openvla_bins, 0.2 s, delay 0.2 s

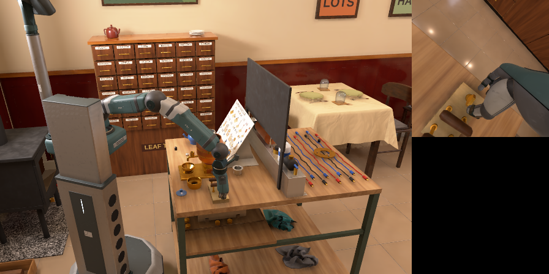R 74 258 1562, -9 47 88, 13 88 -45, 26, tips 15 19 125, 15 75 125, 6 44 74. Base. Camera 974, -1 -90 -43

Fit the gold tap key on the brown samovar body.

127 130 132 128 127 128 68 128 128 128 128 128 128 128 128 128 128 128 128
